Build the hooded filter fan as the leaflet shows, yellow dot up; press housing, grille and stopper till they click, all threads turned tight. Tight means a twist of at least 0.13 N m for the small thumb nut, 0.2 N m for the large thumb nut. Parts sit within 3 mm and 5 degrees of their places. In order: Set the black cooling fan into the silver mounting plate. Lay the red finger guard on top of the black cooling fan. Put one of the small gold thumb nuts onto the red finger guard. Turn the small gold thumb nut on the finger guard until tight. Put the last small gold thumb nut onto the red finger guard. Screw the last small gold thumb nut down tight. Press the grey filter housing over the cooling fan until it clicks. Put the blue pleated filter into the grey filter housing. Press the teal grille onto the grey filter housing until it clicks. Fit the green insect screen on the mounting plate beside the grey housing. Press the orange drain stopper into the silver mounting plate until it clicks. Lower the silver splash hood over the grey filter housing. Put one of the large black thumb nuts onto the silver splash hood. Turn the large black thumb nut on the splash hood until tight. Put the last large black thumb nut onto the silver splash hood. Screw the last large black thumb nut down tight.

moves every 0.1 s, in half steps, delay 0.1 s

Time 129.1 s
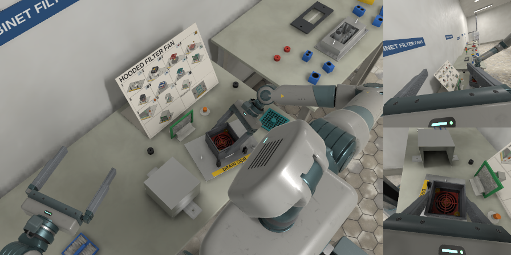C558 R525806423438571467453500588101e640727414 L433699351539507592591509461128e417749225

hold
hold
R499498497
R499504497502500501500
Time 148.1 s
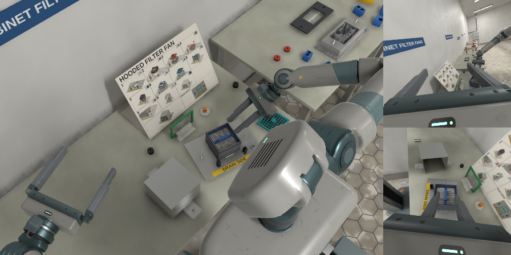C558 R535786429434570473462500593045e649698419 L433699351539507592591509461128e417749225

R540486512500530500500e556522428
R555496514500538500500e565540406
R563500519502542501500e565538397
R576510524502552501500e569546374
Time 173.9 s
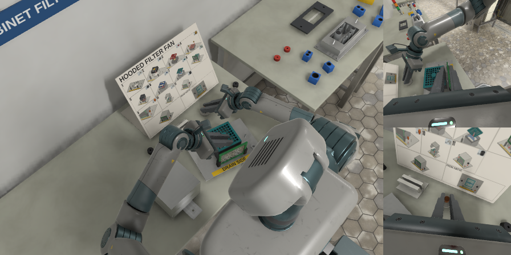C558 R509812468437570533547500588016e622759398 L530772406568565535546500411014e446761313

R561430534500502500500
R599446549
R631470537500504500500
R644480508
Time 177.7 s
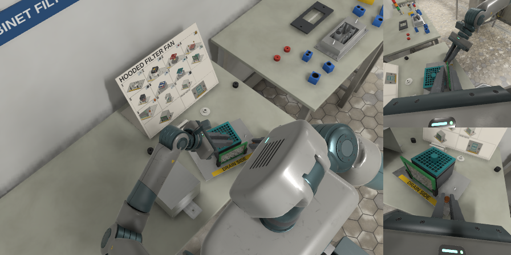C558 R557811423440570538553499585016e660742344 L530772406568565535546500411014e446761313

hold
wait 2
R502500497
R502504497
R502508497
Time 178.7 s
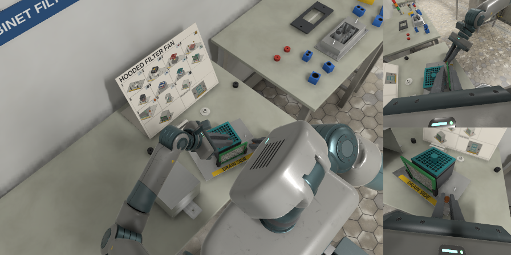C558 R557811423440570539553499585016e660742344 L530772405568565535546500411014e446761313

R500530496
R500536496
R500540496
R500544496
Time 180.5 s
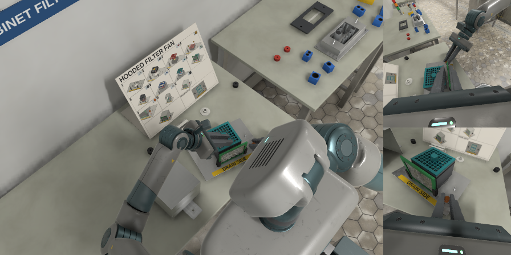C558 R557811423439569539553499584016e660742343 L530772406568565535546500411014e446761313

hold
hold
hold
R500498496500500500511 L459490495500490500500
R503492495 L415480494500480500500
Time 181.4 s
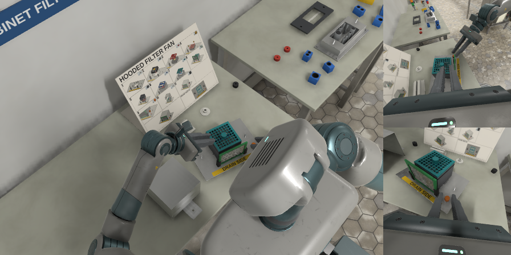C558 R559805421439569539553499585027e662739341 L510768405561565545560499420014e437760306

R483382518482470519500e562380639 L347464492499454502500
R466404534478466522500e541390668 L373472495499458502500
R456422544475466523500e515426657 L393476497499464502500
R449428547472466523503e489472633 L397478493500466500500
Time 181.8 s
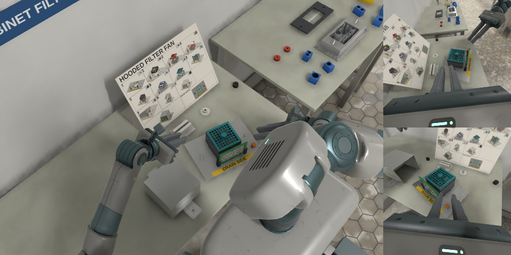C558 R558788423428565523539512591027e671722356 L487763403548565559578499437014e428759295

R439424545465460524500e467502636 L383474490500462500500
R426418543459454527500e445516653 L366470487500456500500
R422420538458452524500e435502666 L368470488499456502500
R427436529461458519500e433490658 L385474491499460502500
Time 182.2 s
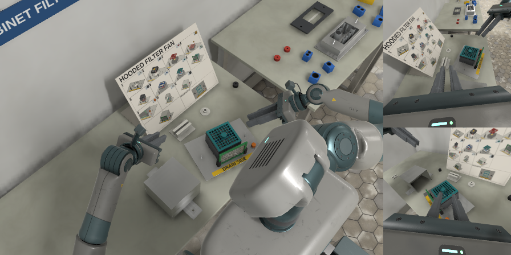C558 R550779430419559499520530593030e668719378 L471760403537565566588499452014e423758288

R435450520465464512500 L402478493499466502500
R444460513467468509500 L412478492502468501500
R448466506471470506500 L417478491502472501500
R449474500473472503500 L420480490500472500500
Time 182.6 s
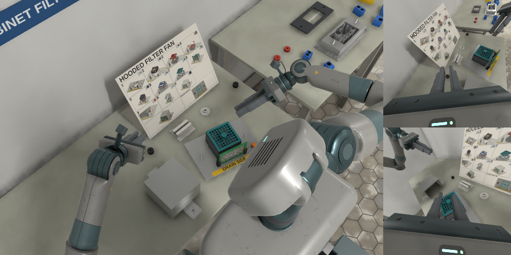C558 R537770434419547466495552585030e657718401 L452756402521566572596500472014e420757284

R449484496474474501500e423512584 L424482490500476500500
R450490494473474498500e420524574 L426482491500476500500
R451492492473474498500e415540562 L429484491500476500500
R450492490473474498500 L424484490499476502500
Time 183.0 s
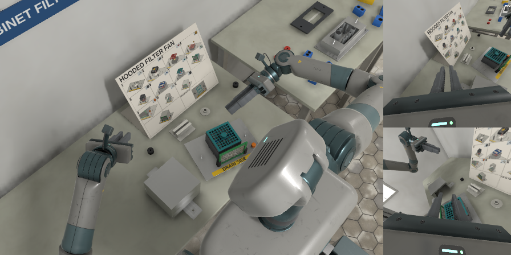C558 R530768434424541450484563576030e645719415 L442753400512566574599499484014e418755281

R442500480471470494500 L414480489499472502500
R436508472466464491500 L400476488499470502500
R427516462463460488500 L389472488500468500500
R423530446456452481500 L369470486500464500500
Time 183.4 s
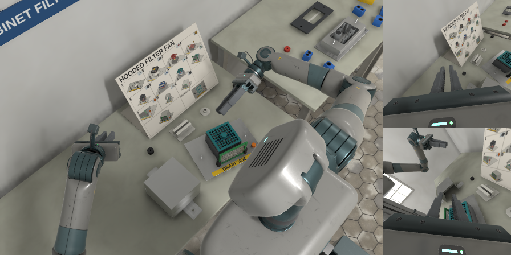C558 R521769432436532430474576559030e630729422 L427750399500567575600500501014e415753280

R420546427451444473500 L351466482500460500500e477476496
R424564409450436463500 L353468481500462500500
R432574398453434458500 L373470483500470500500
R447570401463442457500 L415480487500480500500
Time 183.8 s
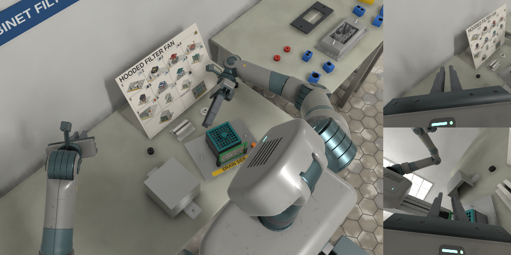C558 R509777421464517408473592528030e600743427 L405746397485567573598500520014e411750278

R459560411473452463500e336528492
R468550423481462468500e367504501 L485492494
R473546431486468473500e379484508
R472540430489472475500e391484504
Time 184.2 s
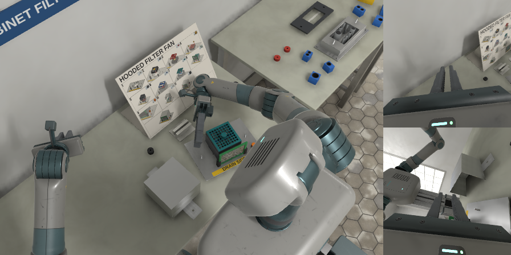C558 R502787407492505400488599506030e572749427 L397744396481567572596499526014e409748278

R468532428493476477500e403494492
R473522440496482484500e429502486
hold
hold
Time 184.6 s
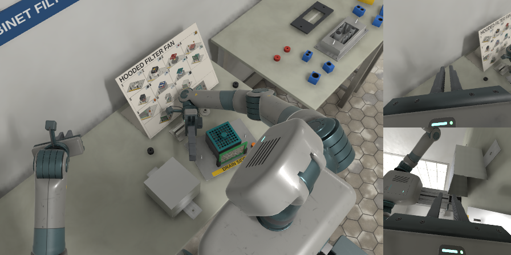C558 R497792397505501400499600501030e558748426 L396744396480567572596500527014e409747278

hold
hold
hold
R488500472
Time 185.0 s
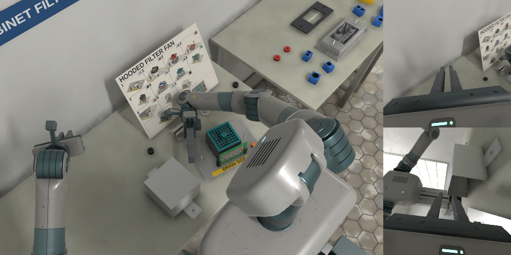C558 R497792396506501400500600501030e556748426 L397744396480567572596500527014e409748278

R476502449498502499500
R467502430
R466502427
R469500438
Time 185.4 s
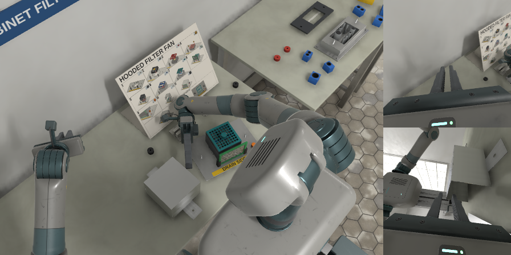C558 R494793389506500400500600500030e556750424 L397744396480567572596500527014e409747278

R474498453
R485498470
hold
hold
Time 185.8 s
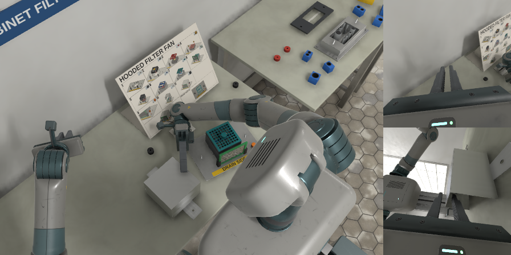C558 R490793382505500400500600500030e556752422 L397744396481567572596500527014e409747278

hold
hold
R501498498500500500470
hold
hold
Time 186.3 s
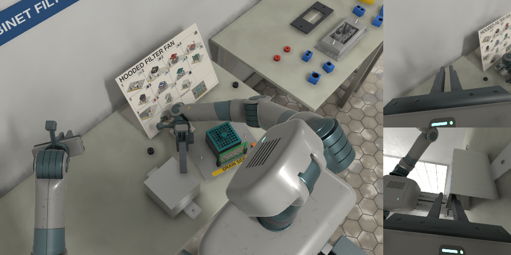C558 R490793382505500400500600500028e556752422 L397744396480567572596500527014e409747278

hold
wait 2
R503456499500506500500
R506416501500516500500
R512374507499534502500
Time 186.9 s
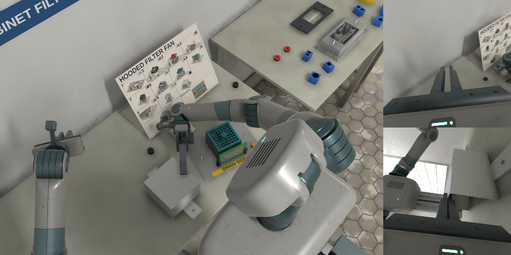C558 R490793382505500400500600500002e557752422 L397744396480567572596500527014e409748278

R522348510497550505500
R529338517494566506500
R535332523494578506500e732422515
R543336530493586505500e741400500
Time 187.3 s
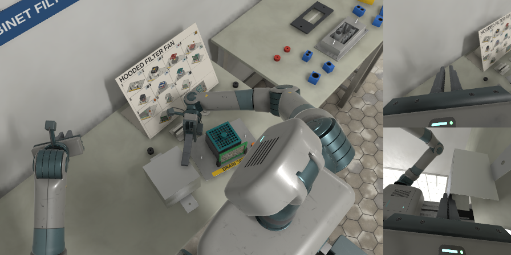C558 R491774383481503402502600503002e583745429 L397744396481567572596500526014e409748278

R550344537495590504500
R558362539495586504500e716356476
R564384537497576505500e679342475
R565404536497568505500e640334478
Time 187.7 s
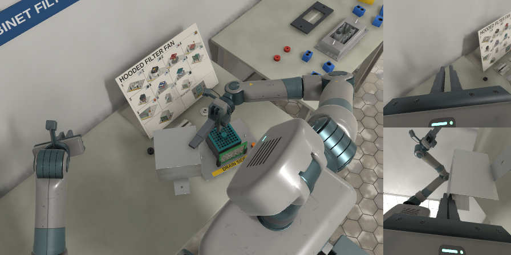C558 R498751389437502423501600501002e622727428 L397744396481567572596500526014e409748278

R564430533498558503500e602340484
R562452532499550502500e571348490
R562468529500544500500
R563474527501542503500
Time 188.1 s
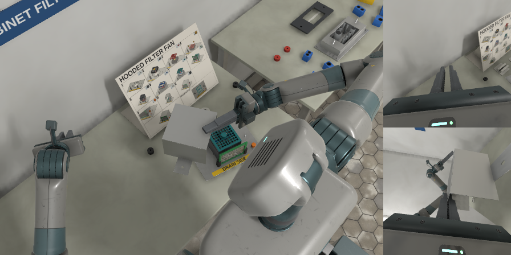C558 R508739395413500451501600500002e642700425 L397744396481567572596500526014e409748278

R566492530501546503500
R570516534501552505500
R575540542502558504500
R578574546502564504500
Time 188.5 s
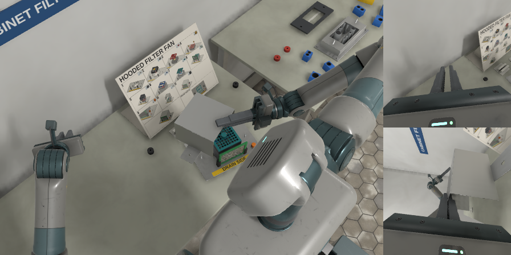C558 R518739401403501475502600499002e645679427 L397744396481567572596500527014e409748278

R575608546502570504500
R560622535502562504500
R542614523502548504500
R523578509504528505500
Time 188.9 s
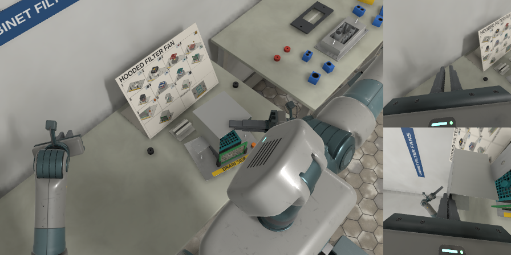C558 R528751408400502508502600499002e647688423 L397744396481567572596500527014e409748278

R507542500
hold
hold
R499494497
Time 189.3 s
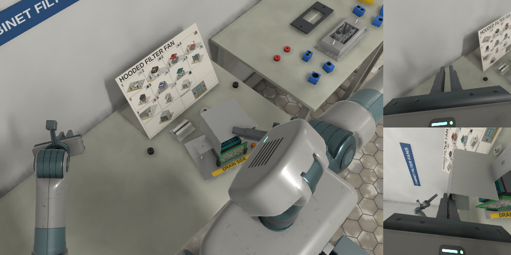C558 R532765410403502524502600498002e650701418 L397744396480567572596500527014e409748278

hold
hold
hold
R499492497506500506500
R498490496
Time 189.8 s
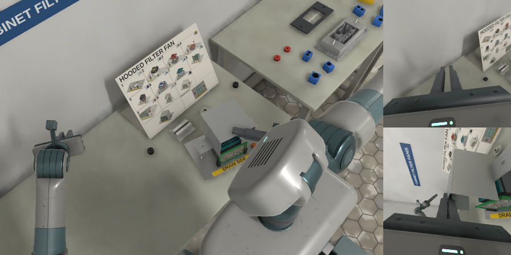C558 R532765410403502524501600498002e650701418 L397744396480567572596500527014e409748278

hold
R499492495507500504500
R500492496
hold
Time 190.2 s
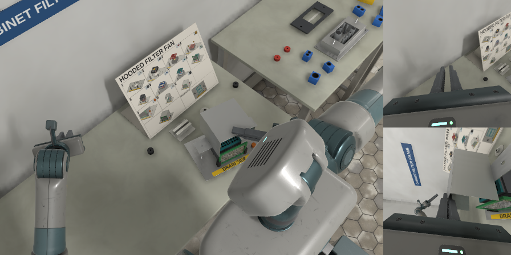C558 R532764410403501524500600499002e650702418 L397744396480567572596500527014e409748278

hold
R498520499507502504500
R497548501509502505500
R497572501509502505500
R500582500
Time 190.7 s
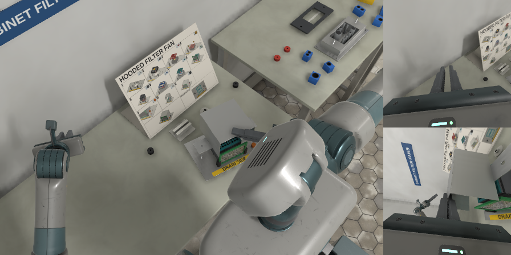C558 R532767411403500525500600500002e650705416 L397744396480567572596500527014e409748278

R501582498
R500576496
R500552496
hold
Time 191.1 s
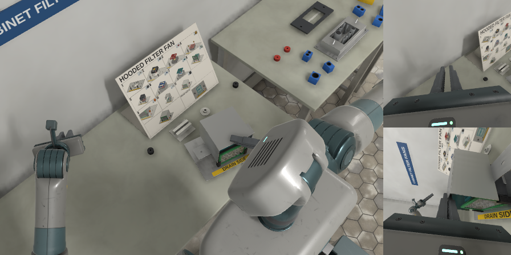C558 R532781411403499525499600501002e650717411 L397744396480567572596500527014e409748278

R499506497
hold
hold
hold
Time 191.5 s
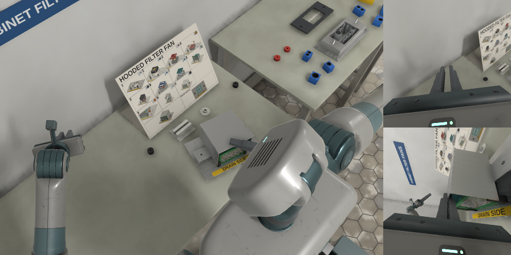C558 R532785411403499525500600501002e649720410 L397744396480567572596500527014e409748278

hold
R500498496
R500502496
R499506497503500502500
R499508497
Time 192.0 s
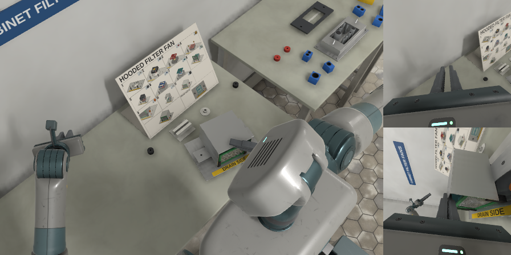C558 R532786411403499525499600501002e649721409 L397744396480567572596500527014e409748278

R499508497
R499508497
R499508497
R499508497
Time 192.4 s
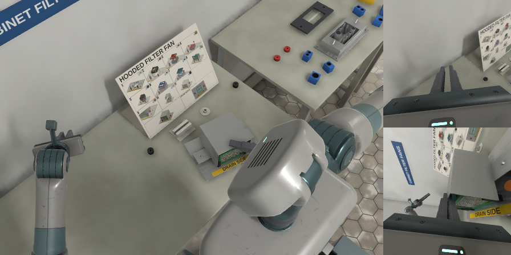C558 R532788411403500525500600501002e649722409 L397744396480567572596500527014e409748278

R500508496
R500508496
R500508496
R499508497
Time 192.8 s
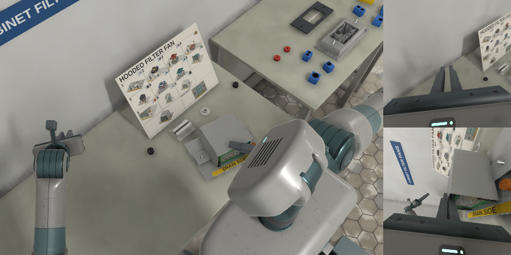C558 R532791411403500525500600501002e648724408 L397744396480567572596500527014e409748278

R499504497
hold
R499496497505500503500
hold
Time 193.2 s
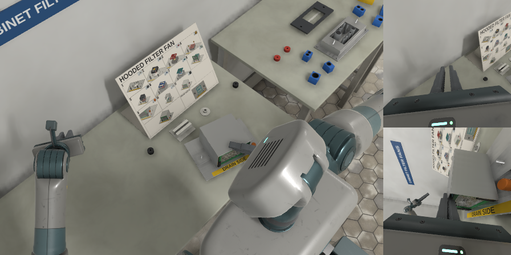C558 R532791411403499525499600501002e648725407 L397744396480567572596500527014e409748278

hold
hold
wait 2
R499486497
R499480497501500498519
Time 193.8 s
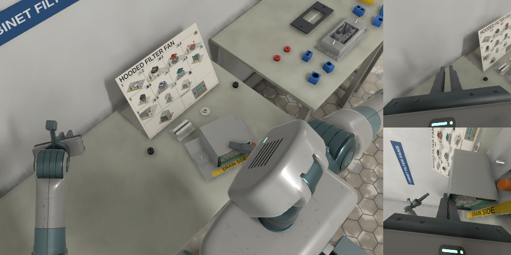C558 R532791411403499525499600501002e648725407 L397744396480567572596500527014e409748278

hold
R499482497
hold
R500498496498500499500
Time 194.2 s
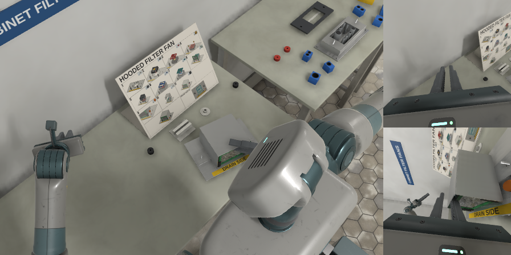C558 R532789411403500525501600501021e649723408 L397744396480567572596500527014e409748278

R499498497485500494500
R499498497473500487500
R499498497463500480500
R502498492461500479500
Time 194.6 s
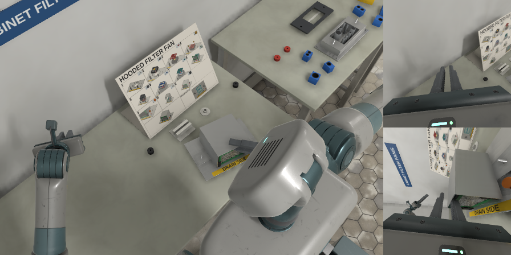C558 R532789411403506525504600492021e649721409 L397744396480567572596500527014e409748278

R511492477470500485500
R521488461
R530490448
R541494443
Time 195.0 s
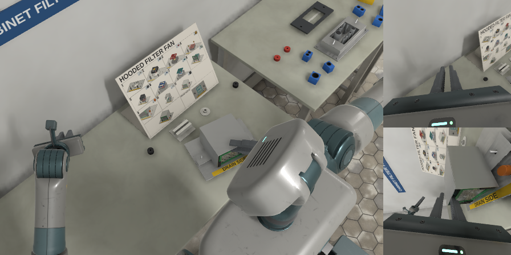C558 R532789409404517523512597478021e650714413 L397744396480567572596500527014e409748278

R553494445
R558492453
R544494468
R525496482
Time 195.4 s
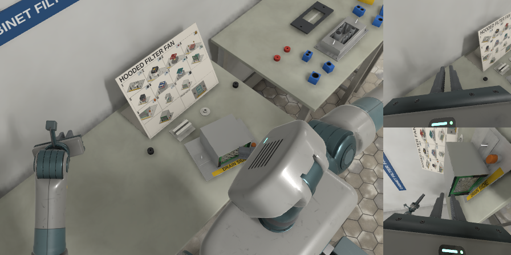C558 R541788401404518523513596477021e652711412 L397744396480567572596500527014e409748278

hold
R503498495
hold
hold
hold
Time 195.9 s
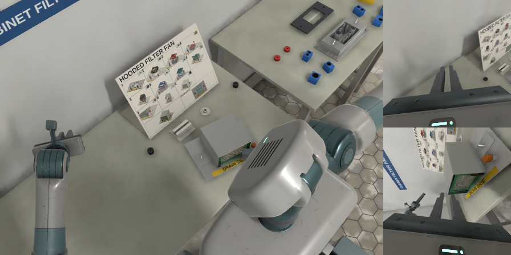C558 R543788399404518523513596477021e653710411 L397744396480567572596500527014e409748278

hold
R501500498
hold
R501500498
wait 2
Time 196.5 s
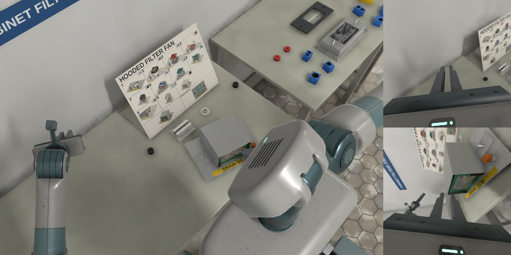C558 R543788400404518523513596477021e653710411 L397744396480567572596500527014e409748278

hold
hold
R499498497e511502485
Re523504469
Re530506457
